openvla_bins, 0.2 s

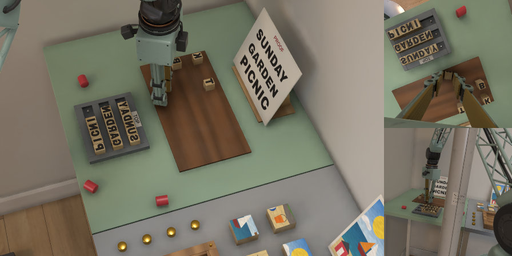R -73 -92 1581, -1 58 81, 20 -79 57, 34. Camera 1274, 1 -58 -81

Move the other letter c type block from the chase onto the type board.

128 128 128 128 128 128 49
